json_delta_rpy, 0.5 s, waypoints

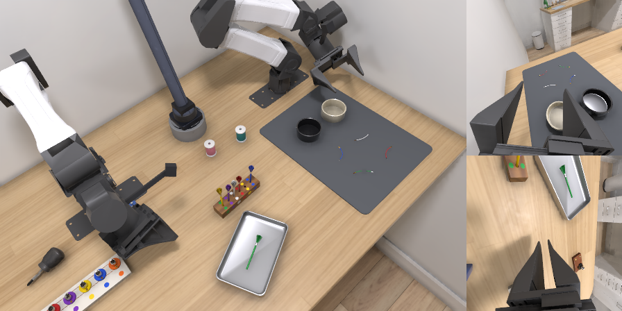R 269 -232 75, 48 17 -86, 86 6 50, 14. L 262 332 130, 91 -18 -37, -33 -85 -40, 75. Camera 630 -301 761, -49 35 -80, 65 75 -8

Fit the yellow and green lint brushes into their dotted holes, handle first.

{"right": {"position": {"x": -17.2, "y": 26.5, "z": -6.3}, "rotation": {"roll": -24.9, "pitch": 4.6, "yaw": 20.8}}}
